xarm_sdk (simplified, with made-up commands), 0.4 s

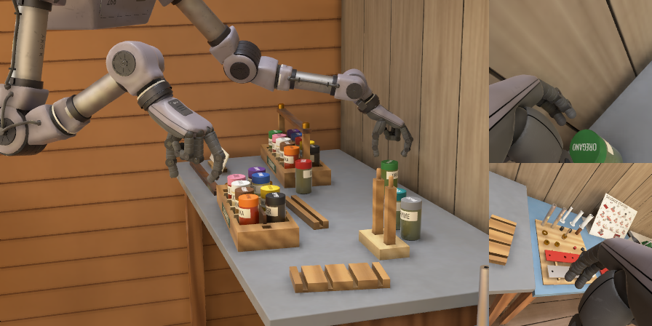R 385 -300 269, 0 0 -100, 100 0 0, 63, tips 14 8 124, 24 85 125, 5 85 126, -11 40 66, -27 38 59. L 563 568 124, 0 0 -100, -93 -38 0, 62, tips 15 -8 125, 24 -85 125, 5 -85 126, -11 -40 66, -27 -38 60. Base. Camera 954 -1397 588, -38 89 -24, 92 39 -3
right.set_servo_cartesian([384.6, -300.0, 268.9, -180.0, -0.2, 89.9])
right.set_gripper_position(554)
right.move_thumb(14.5, 7.6, 124.4)
right.move_index(24.0, 85.1, 125.5)
right.move_middle(5.0, 85.3, 125.6)
right.move_ring(-11.3, 40.3, 65.7)
right.move_little(-27.1, 37.7, 59.0)
left.set_servo_cartesian([562.5, 567.7, 123.6, -180.0, -0.1, -67.8])
left.set_gripper_position(547)
left.move_thumb(14.8, -8.4, 124.7)
left.move_index(23.9, -84.9, 125.4)
left.move_middle(5.0, -85.4, 125.6)
left.move_ring(-11.3, -39.9, 66.0)
left.move_little(-27.1, -37.8, 59.5)
base.move(0.0, 0.0, 0.0)

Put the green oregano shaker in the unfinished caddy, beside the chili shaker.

right.set_servo_cartesian([384.7, -300.0, 269.0, -180.0, -0.2, 89.9])
right.set_gripper_position(560)
right.move_thumb(14.6, 7.7, 124.4)
right.move_index(24.1, 85.2, 125.5)
right.move_middle(5.0, 85.4, 125.6)
right.move_ring(-11.5, 40.5, 65.6)
right.move_little(-27.3, 38.1, 58.8)
left.set_servo_cartesian([562.6, 567.7, 110.7, -180.0, -0.1, -67.3])
left.set_gripper_position(480)
left.move_thumb(14.8, -11.4, 124.7)
left.move_index(23.9, -79.9, 125.4)
left.move_middle(5.0, -80.2, 125.6)
left.move_ring(-11.4, -39.9, 66.1)
left.move_little(-27.4, -38.0, 59.0)
